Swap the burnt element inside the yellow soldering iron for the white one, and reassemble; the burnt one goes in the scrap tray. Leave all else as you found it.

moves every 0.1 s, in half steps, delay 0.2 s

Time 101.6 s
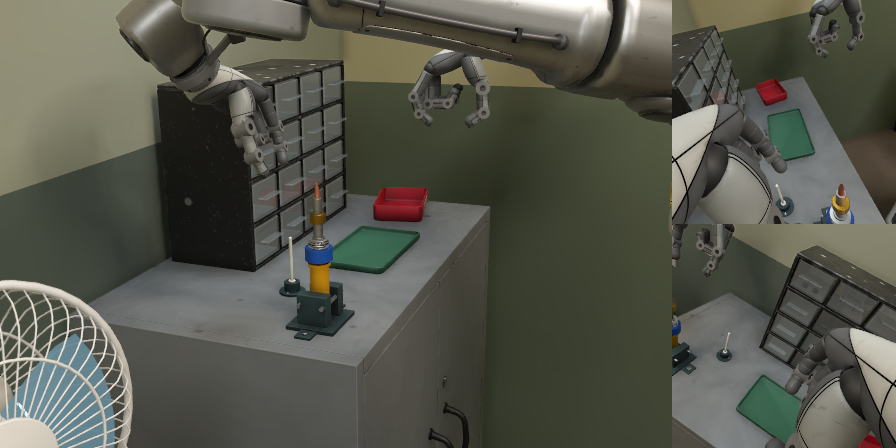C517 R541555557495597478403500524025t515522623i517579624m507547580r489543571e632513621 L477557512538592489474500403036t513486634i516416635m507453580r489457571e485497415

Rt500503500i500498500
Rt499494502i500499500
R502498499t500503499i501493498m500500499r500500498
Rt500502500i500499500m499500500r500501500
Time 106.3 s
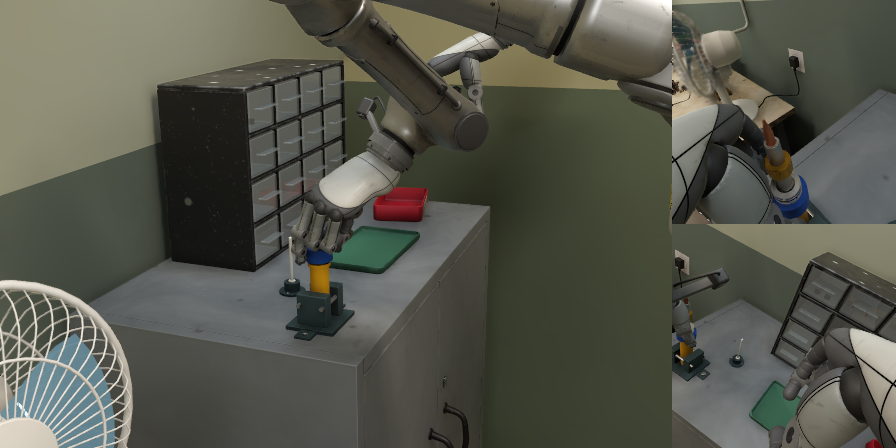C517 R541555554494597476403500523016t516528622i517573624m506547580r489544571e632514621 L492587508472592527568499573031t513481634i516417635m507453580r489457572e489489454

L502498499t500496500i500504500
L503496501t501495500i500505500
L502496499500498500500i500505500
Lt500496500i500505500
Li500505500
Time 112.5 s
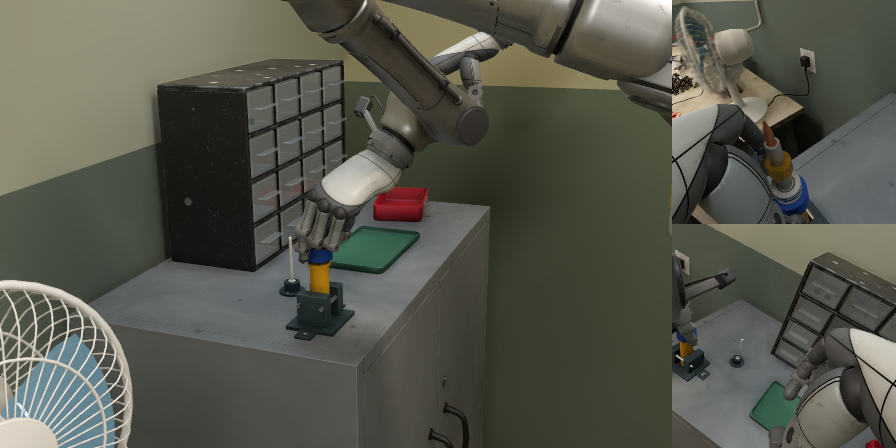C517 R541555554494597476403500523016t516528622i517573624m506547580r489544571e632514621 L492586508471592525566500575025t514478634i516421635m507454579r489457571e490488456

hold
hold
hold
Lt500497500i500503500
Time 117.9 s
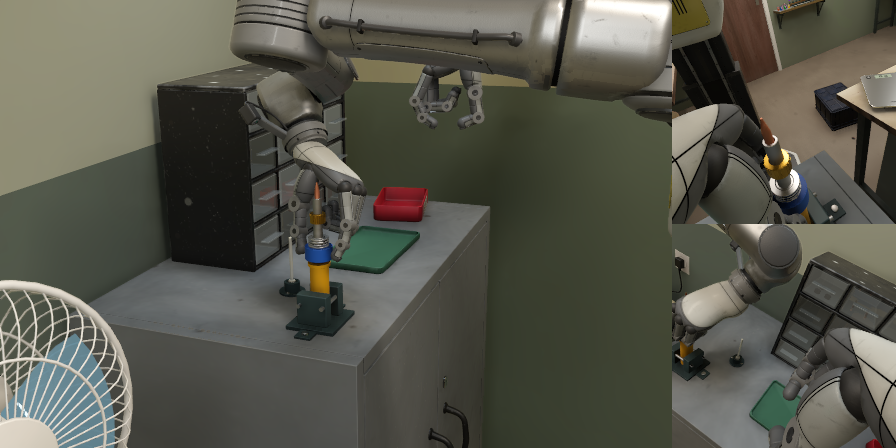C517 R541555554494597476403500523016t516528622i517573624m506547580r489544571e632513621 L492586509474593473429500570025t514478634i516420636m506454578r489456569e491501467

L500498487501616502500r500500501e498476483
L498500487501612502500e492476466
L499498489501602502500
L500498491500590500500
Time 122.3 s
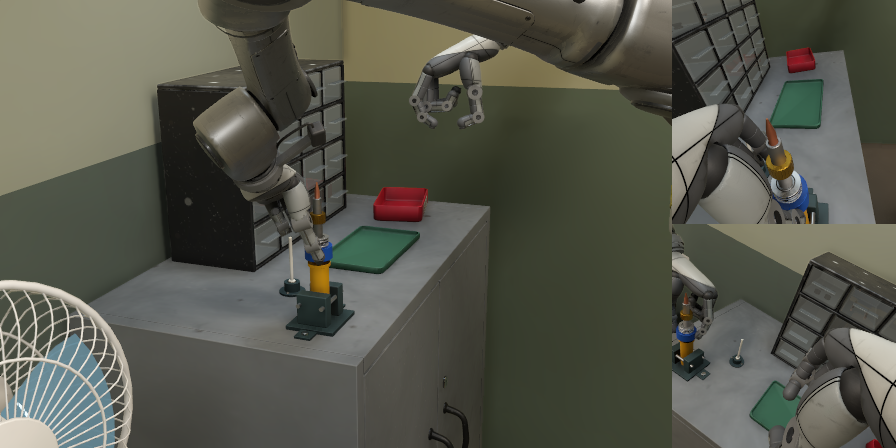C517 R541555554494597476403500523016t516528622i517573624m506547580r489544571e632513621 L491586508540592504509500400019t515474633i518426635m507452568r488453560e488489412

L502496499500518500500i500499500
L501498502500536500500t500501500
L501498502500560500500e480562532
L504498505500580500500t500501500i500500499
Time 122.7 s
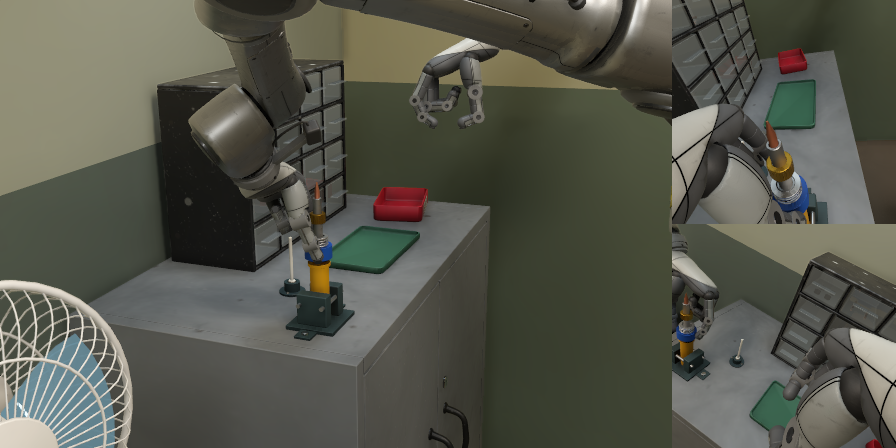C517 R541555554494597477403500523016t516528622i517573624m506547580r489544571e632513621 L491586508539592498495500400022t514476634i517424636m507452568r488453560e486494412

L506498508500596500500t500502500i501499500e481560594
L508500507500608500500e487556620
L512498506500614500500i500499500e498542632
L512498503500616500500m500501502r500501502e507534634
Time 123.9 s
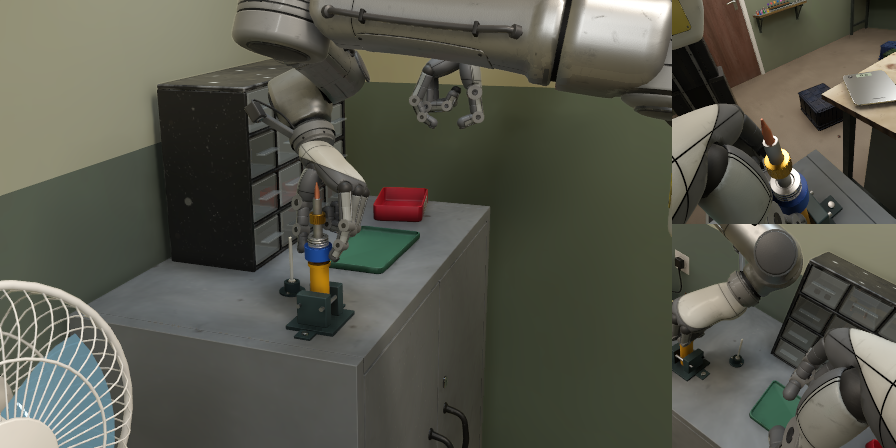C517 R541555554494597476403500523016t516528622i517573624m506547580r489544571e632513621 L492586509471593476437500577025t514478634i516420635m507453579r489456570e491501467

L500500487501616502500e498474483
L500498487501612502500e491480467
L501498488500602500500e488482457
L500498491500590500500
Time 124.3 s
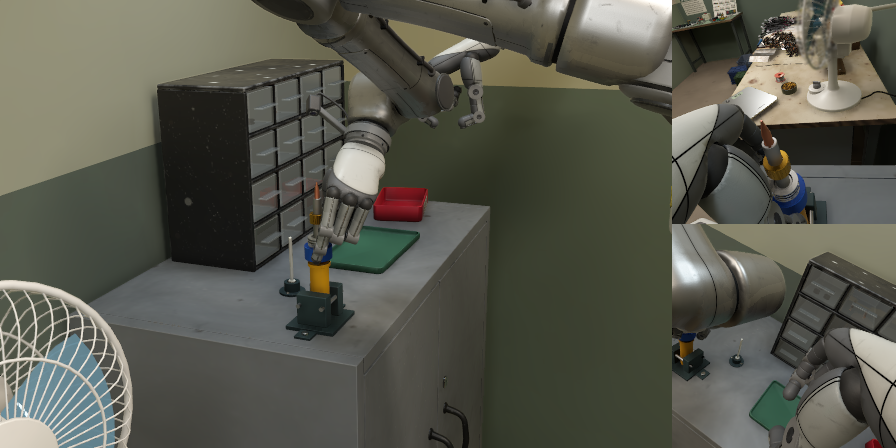C517 R541555554494597476403500523016t516528622i517573624m506547580r489544571e632513621 L492586508462592506517500599025t514478634i516420635m507453580r489456571e491494464

L501498493503570501500
L502500495503550501500
L502500495500526500500
L500500496500508500500
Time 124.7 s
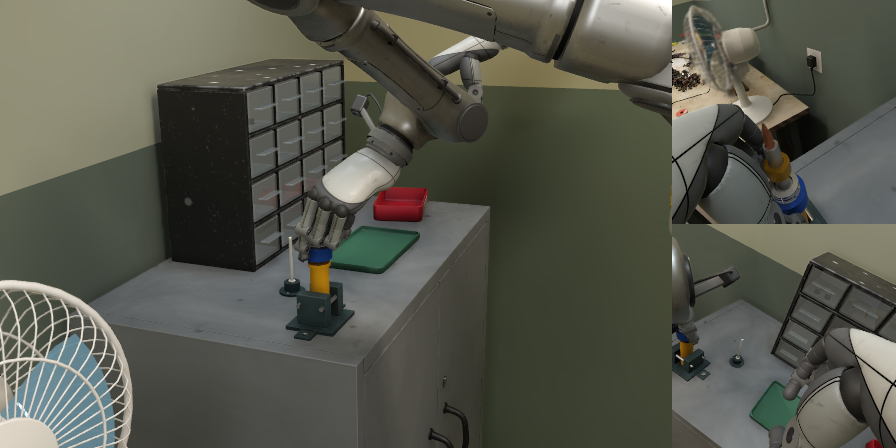C517 R541555554494597476403500523016t516528622i517573624m506547580r489544571e632513621 L492586508471592525566500576025t514478634i516420635m507453580r489456571e488491454

hold
hold
Li500502500
Lt501496501i500505500
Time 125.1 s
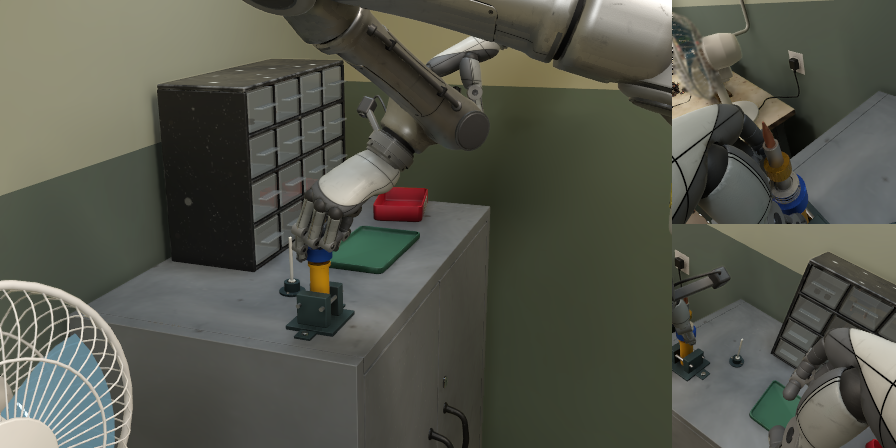C517 R541555554494597476403500523016t516528622i517573624m506547580r489544571e632513621 L492586508472592526568500573025t514478634i516420635m507453580r489456571e488491453

L501498497500498500500
Li500505500
L502498499t500499500i500501500
L502498499502496499500t501490498i501509498m500500499r500500499
L502500499500482500500t501482495i502517495m500500496r500500497
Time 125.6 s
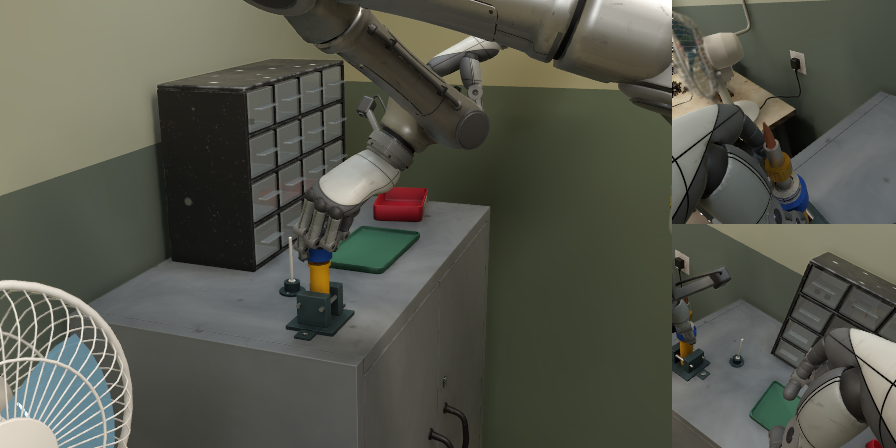C517 R541555554494597476403500523016t516528622i517573624m506547580r489544571e632513621 L492586508471592526568500574021t514476635i516424636m507453580r489456571e488491453

L502500499500464500500t502476493i503523493
L503500501500442500500t502477493m500500497r500500497
L504502505500422500500t502477493m500500497r500500497
L503502505500404500500t502477494m500500497r500500497
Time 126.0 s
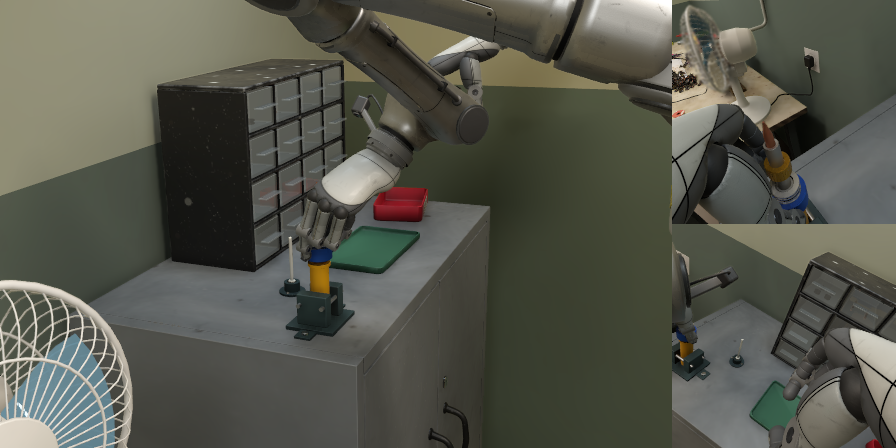C517 R541555554494597477403500523016t516528622i517573624m506547580r489544571e632513621 L492586508468592522557500582018t515474634i517426635m507453577r489456569e489492456

L501502506500392500500t502477494m500500497r500500497
L501502506499386498500t502477494m500500497r500499497e509528538
L498502505499384498500t502477494m500500497r500499497
L497502504500384500500t502477494m500500497r500499497e496530506
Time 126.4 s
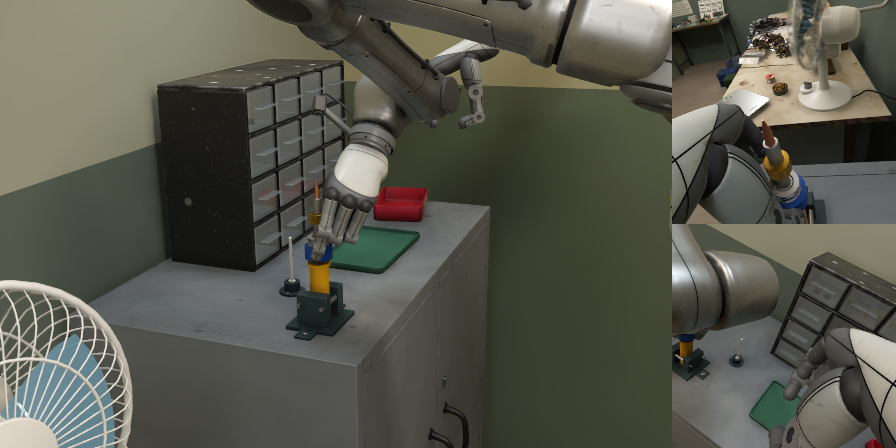C517 R541555554494597477403500523016t516528622i517573624m506547580r489544571e632513620 L492586508461592493482500598018t515473634i517426635m507453573r489456565e492497468

L495502503500386500500t502477494m500499497r500499498
L494502501502384499500t502477493r500499498e484522477
L493502499502384499500t502477493r500499499
L492502497500386500500t502477493e477510438
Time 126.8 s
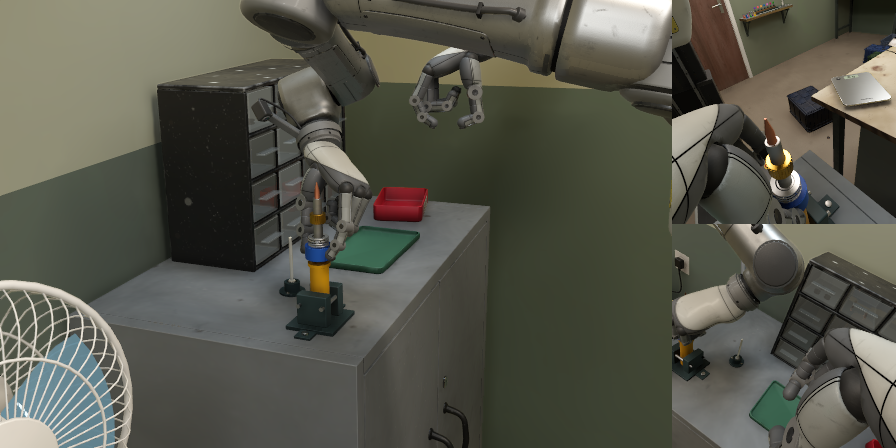C517 R541555554494597476403500523016t516528622i517573624m506547580r489544571e632513621 L492586509477592468420500559018t515473634i517426635m507452569r489455561e491501467

L492502497500384500500t502477494e471518408
L491502495502384499500t502476494e468528375
L492502493503384501500t502477494e474530355
L493502490501384502500t502476493e488506357
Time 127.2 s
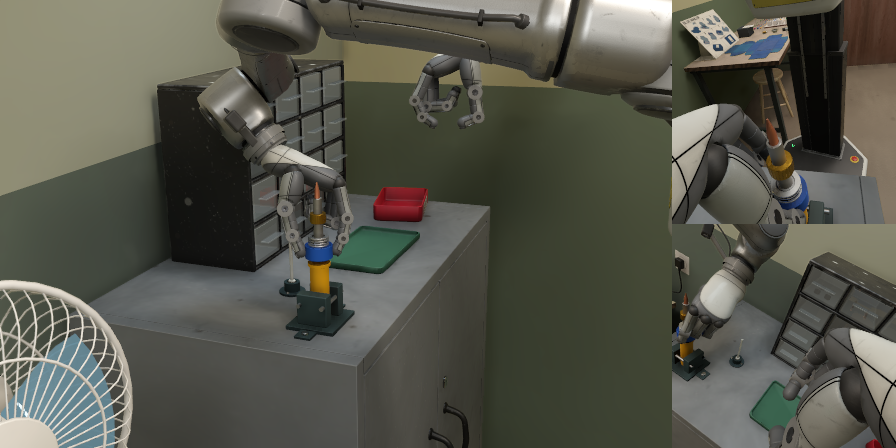C517 R541555554494597476403500523016t516528622i517573624m506547580r489544571e632513621 L492586509509592461403500478019t515474634i517426635m507452568r489454560e486503453

L495502489503386501500t502476493e502478372
L496502491503396501500t502476493e514458396
L498500492503408501500t502476493e520444426
L501500493502430499500t502476494
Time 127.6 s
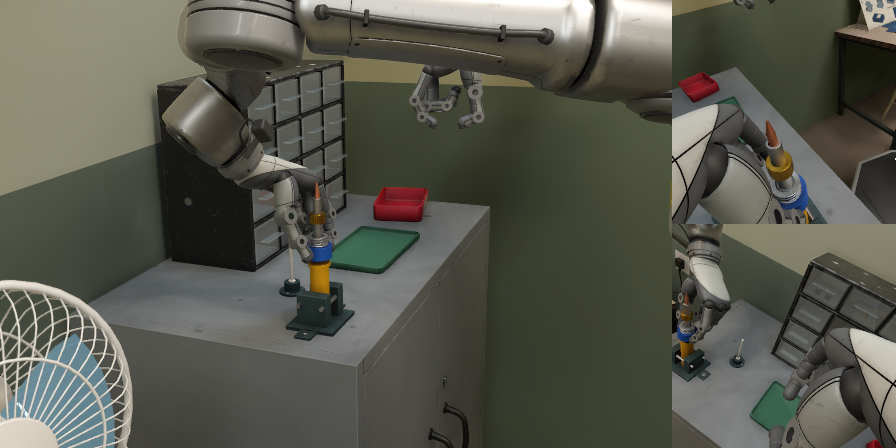C517 R541555554494597476403500523016t516528622i517573624m506547580r489544571e632513621 L492586509535592480452499412019t515474634i517427635m507452568r489454560e483502424

L501498493503450501500t502476493
L500498496501472502500t502476493
Lt502476493
Lt502476493
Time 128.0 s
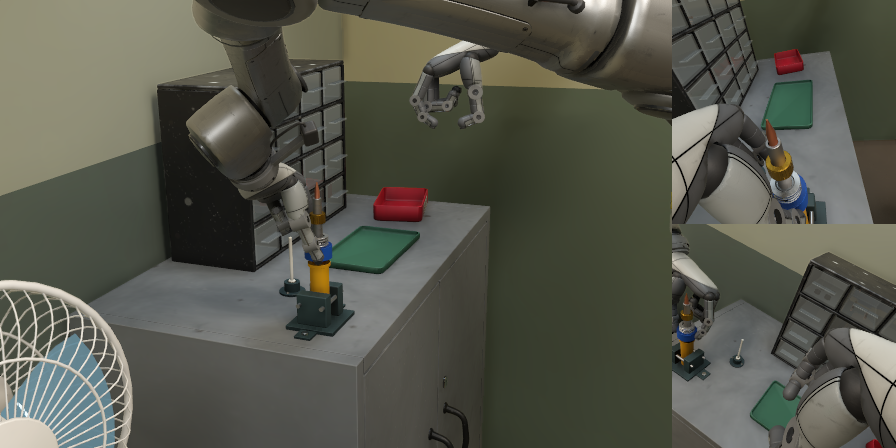C517 R541555554494597476403500523016t516528622i517573624m506547580r489544571e632514621 L491586508540592502505500400019t515474634i517426635m507452568r489454560e487491412

Lt502476493
Lt502482496i502516496
L502496499t500494499i500506499
L502496499500504500500t500501500i500499500
L502496499500518500500
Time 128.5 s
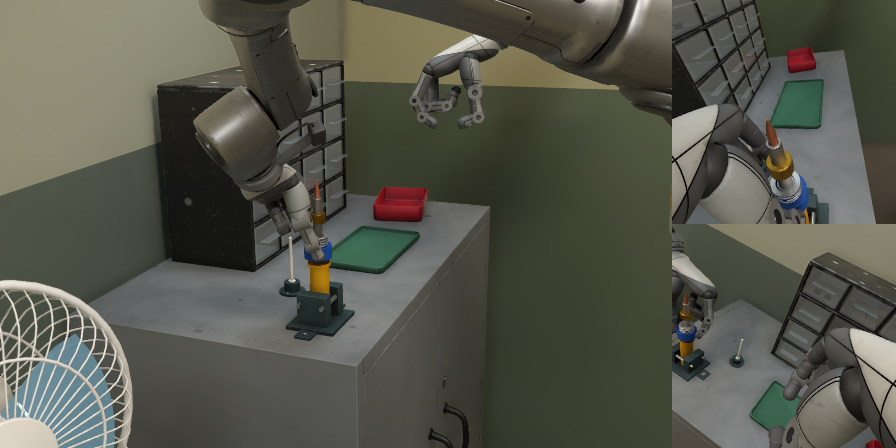C517 R541555554494597476403500523016t516528622i517573624m506547580r489544571e632513621 L491586508539592504509500400019t515474634i517426635m507452568r489454560e488489412

L501496502500536500500t500501500
L502498504500560500500i500500499e479562535
L503500505500580500500t499503500i500498500
L505500506500596500500i500498500e479564595
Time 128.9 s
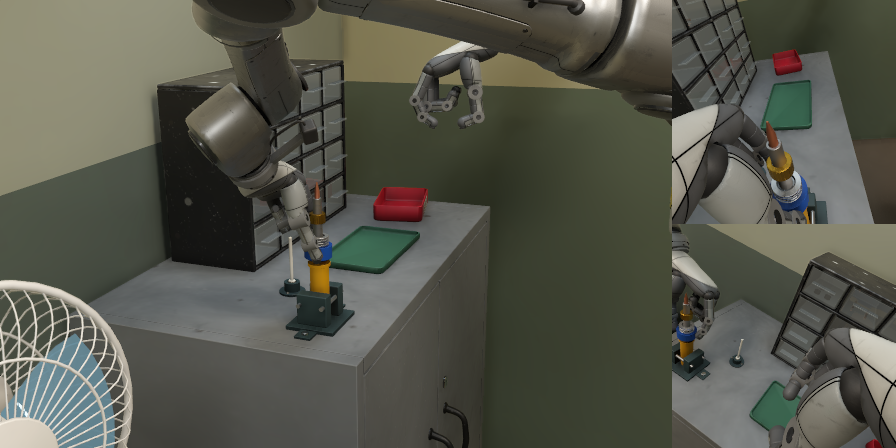C517 R541555554494597477403500523016t516528622i517573624m506547580r489544571e632513621 L491586508539592498495500400022t514476634i517424635m507452568r489454560e486494412

L510500506500608500500e488550622
L512498506500614500500e498538634
L511496504500616500500m500500501r500500501e507534634
L512496501498616501500m500501505r500502505e516524625
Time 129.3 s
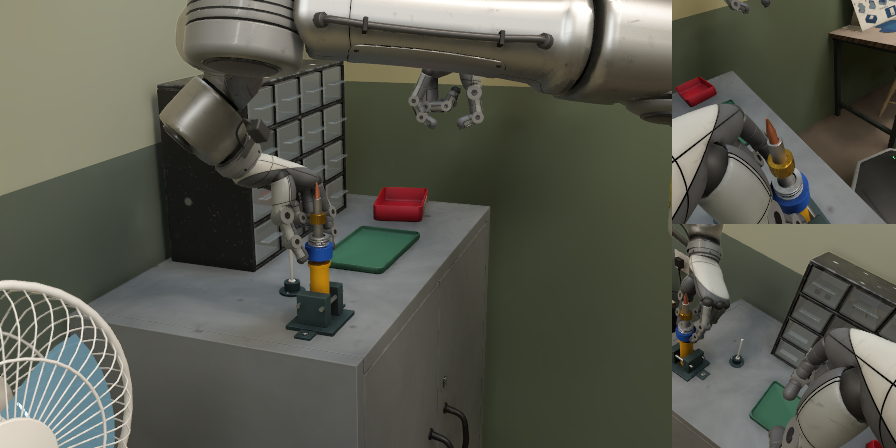C517 R541555554494597477403500523016t516528622i517573624m506547580r489544571e632513621 L491586508529592474433501426026t514478634i517421635m507452568r489454560e482506429

L512498501498616501500m500501506r500501506e524514613
L511500499499616503500i500499500m500501508r500502507e524508595
L510498497499616503500m500500506r500501505e526484576
L511498495499616503500m500500505r500501504e531448574
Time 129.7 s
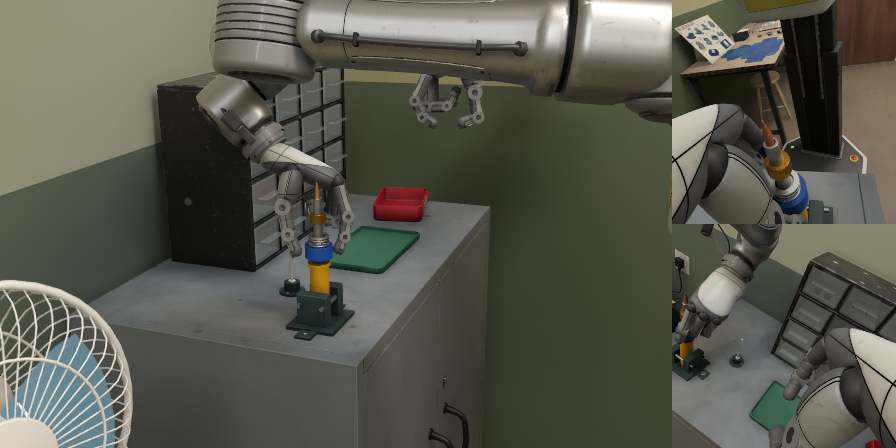C517 R541555554494597477403500523016t516528622i517573624m506547580r489544571e632514620 L492586508496593463401501513026t514479634i517421635m507453573r489455566e486511457

L509498491500616504500e534424561
L506496490500614504500r500500502e526438534
L504496489499614503500m500500501e512458506
L500500487501616502500e499474485
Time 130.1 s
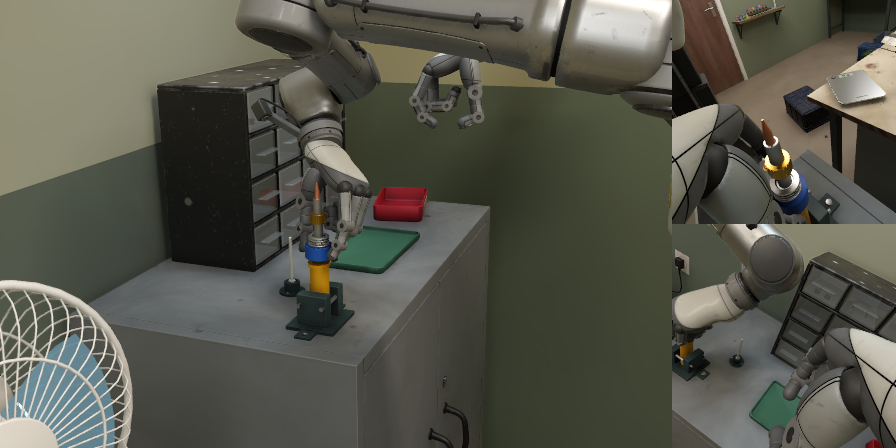C517 R541555554494597476403500523016t516528622i517573624m506547580r489544571e632513621 L492586508468593480446500584026t514479634i517420635m507453579r489457570e492498468

L498500487501614502500e491480467
L499498489501604502500e487484455
L502498490500588500500e487484451
L501498493502568499500
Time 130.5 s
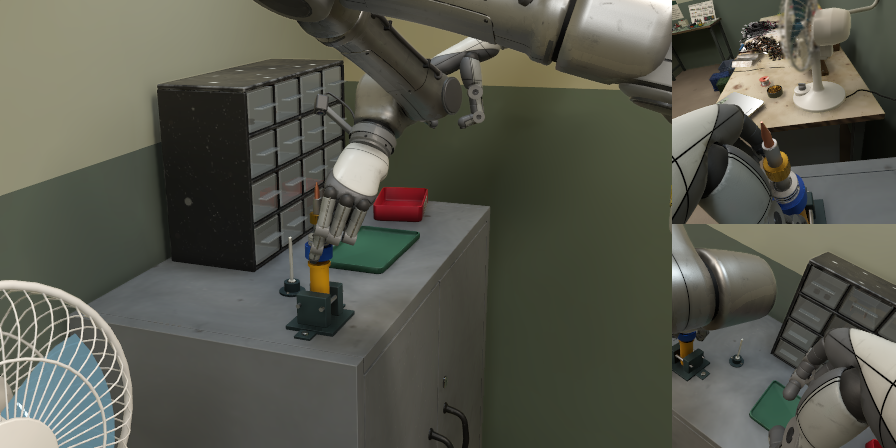C517 R541555554494597476403500523016t516528622i517573624m506547580r489544571e632513621 L492586508463592510527500596026t514479634i517420635m507453580r489456571e490493461

L502498495502550499500
L502500495501526502500
L500500496501508502500
hold
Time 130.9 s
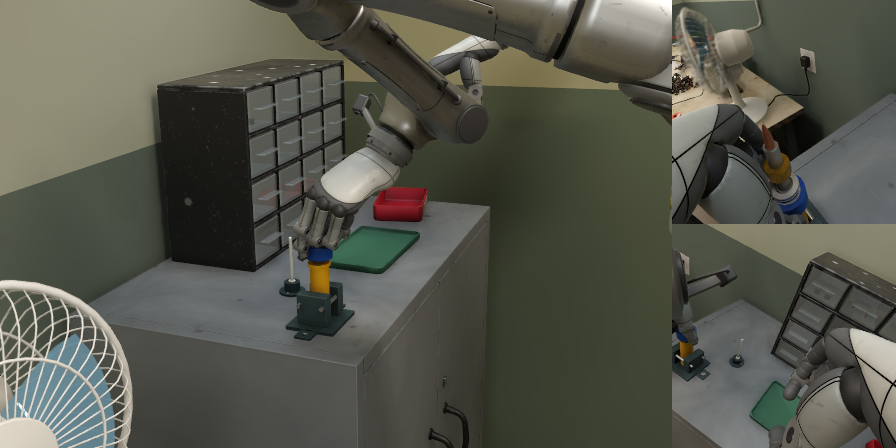C517 R541555554494597476403500523016t516528622i517573624m506547580r489544571e632513621 L492586508472592526567500574026t514479634i517420635m507453580r489456571e488491453

hold
Lt500498500i499501500
Lt501494500i500504500
L501498497500498500500i500504500
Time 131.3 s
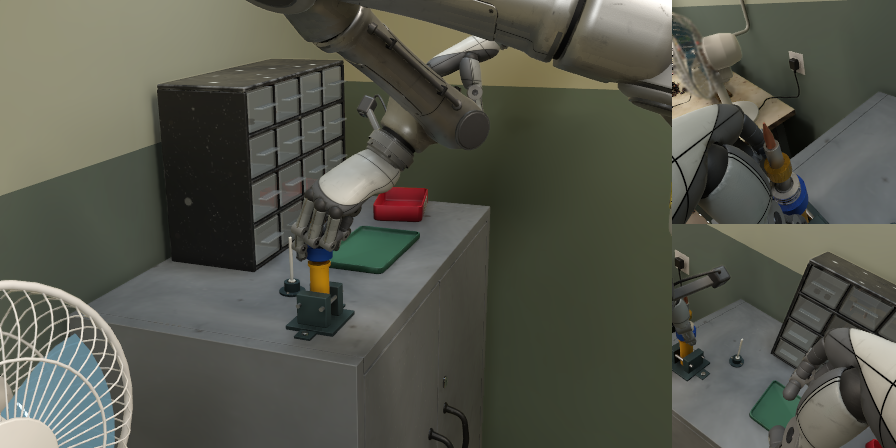C517 R541555554494597476403500523016t516528622i517573624m506547580r489544571e632513621 L492586508472592526568500573026t514478634i517420635m507453580r489456571e488491453

Lt501495500i500504500
L502498499500498500500t500501500i500504500
L501498497500496500500i500504500
L502500499500482500500t500494499i500504499
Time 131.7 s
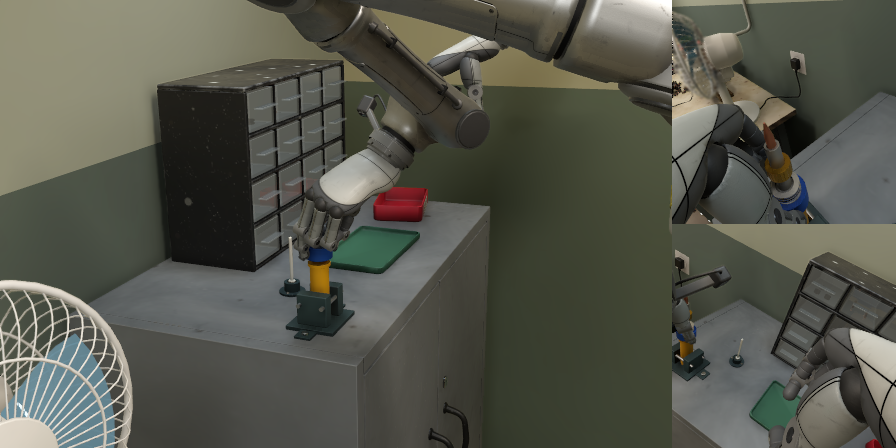C517 R541555554494597476403500523016t516528622i517573624m506547580r489544571e632513621 L492586508471592526567500574021t514475635i516424635m507453580r489456571e488491453

L503502501502466499500t501483496i501511497m500500497r500500497
L504502503500442500500t502475493i502519494
L504502503500422500500t502475493i503520494m500500496r500500497
L503502505500404500500t502476493i503521494m500500497r500500497
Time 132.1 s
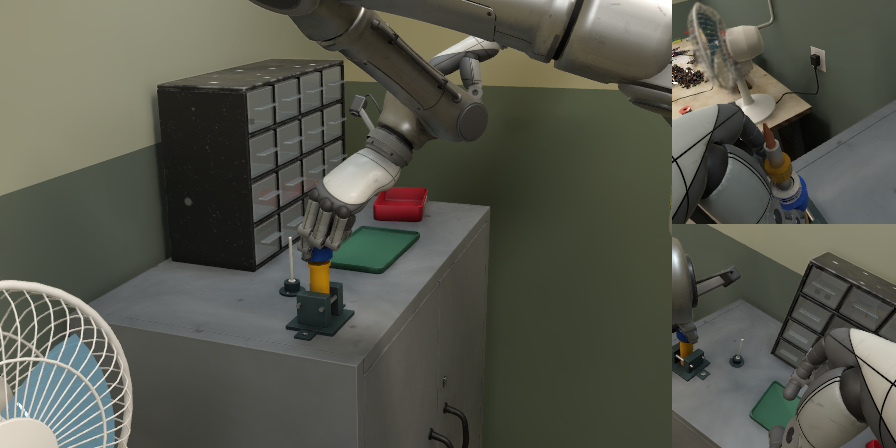C517 R541555554494597477403500523016t516528622i517573624m506547580r489544571e632513620 L492586508467592521553499585019t515474634i516426635m507453579r489456570e489492456

L501502506499392498500t502477493m500500497r500500497
L500502504499386498500t502477494m500500497r500500497e509528536
L498502505499384498500t502477494m500500497r500499497
L495502504500384500500t502477494m500500497r500499497e496530506
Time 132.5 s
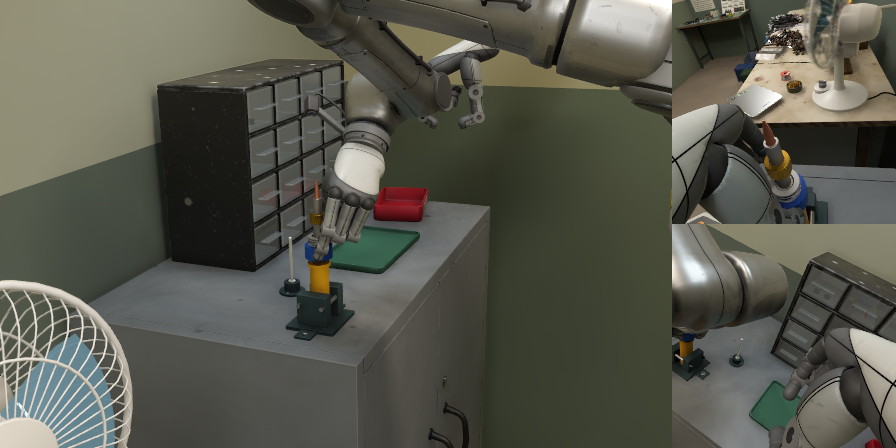C517 R541555554494597477403500523016t516528622i517573624m506547580r489544571e632513620 L492586508463592489471500596018t515473634i517426635m507453574r489456566e492497468

L495502503500384500500t502477494m500500497r500499497
L494502501500386500500t502477494m500500497r500499497e485522474
L493502499500386500500t502477494m500499497
L492502497502386499500t502477494r500499499e476510436
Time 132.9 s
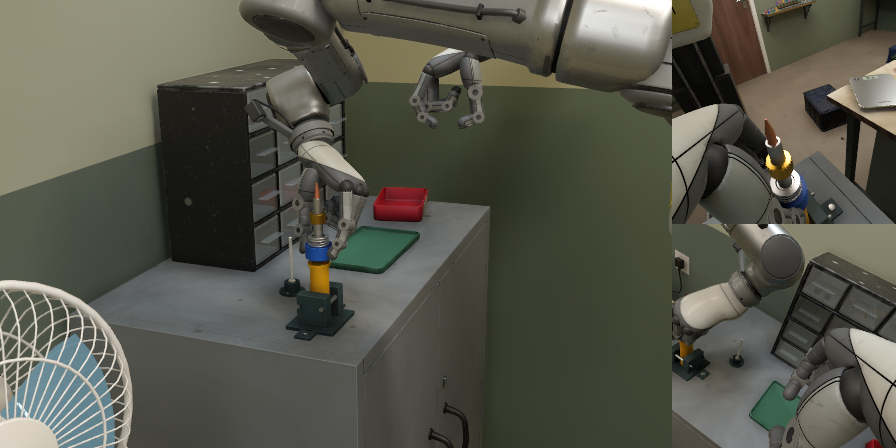C517 R541555554494597476403500523016t516528622i517573624m506547580r489544571e632513621 L492586509481592466413500550018t515473634i517426635m507453571r489455562e491501467

L491502495502384499500t502477493r500499499e471514408
L491502495500384500500t502476493m500499499e468532378
L492502493500384500500t502476493e475532352
L493502490503384501500t502476493e487508355
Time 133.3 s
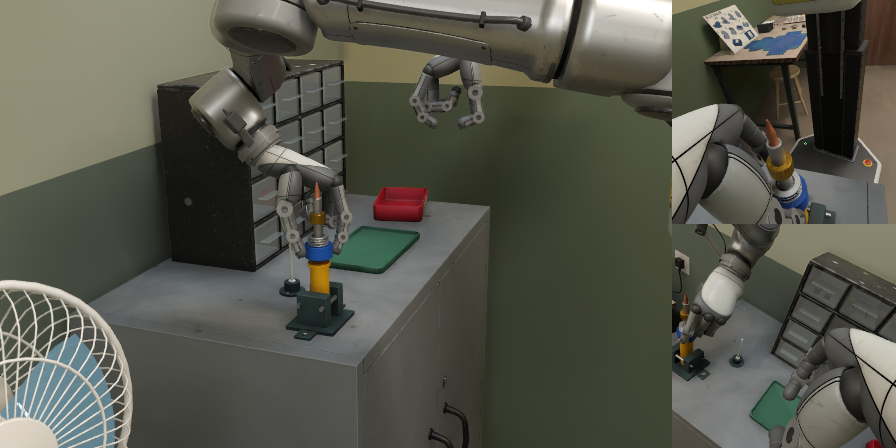C517 R541555554494597476403500523016t516528622i517573624m506547580r489544571e632513621 L492586509517592464409500458019t515474634i517426635m507452568r489454560e484504446

L495502489503384501500t502476493e503474369
L497502490503394501500t502476493e514456396
L498502492503410501500t502476493e520444426
L501500493501430502500t502477493e518446460
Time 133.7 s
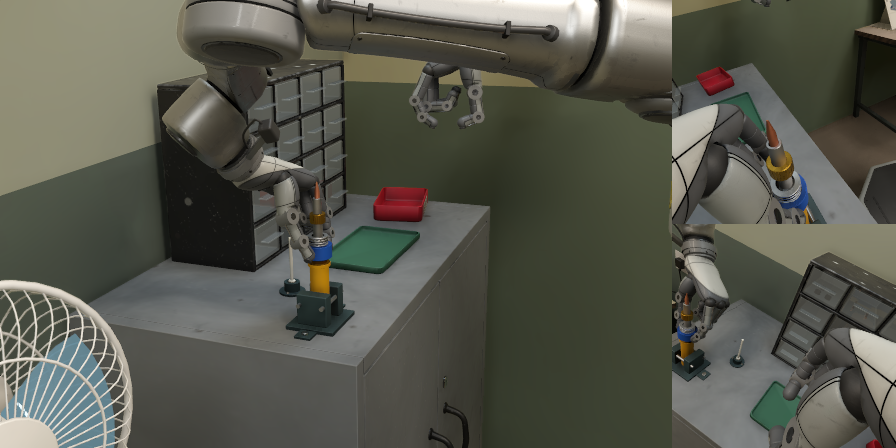C517 R541555554494597476403500523016t516528622i517573624m506547580r489544571e632513621 L491586508538592487470499405019t515473634i517426635m507451567r489454560e484499419

L502498495501450502500t502477493
L500498496503474501500t502476493
L501498497t502476493
L501498497500498500500t502476493
